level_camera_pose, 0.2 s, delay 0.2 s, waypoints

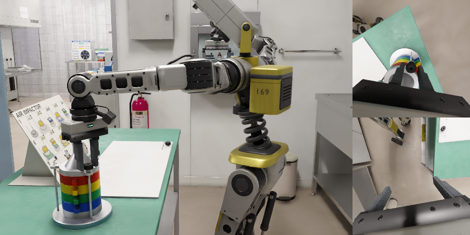R 200 124 1818, 0 100 0, -100 0 -7, 110. L -237 319 906, 1 100 0, -68 0 -73, 33. Base. Camera 496, 0 21 98, 100 1 0
R550531704500600500400500493110 L441580477501600500432500427033 B500500500

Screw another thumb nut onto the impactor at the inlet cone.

L441580476501600500472500404033
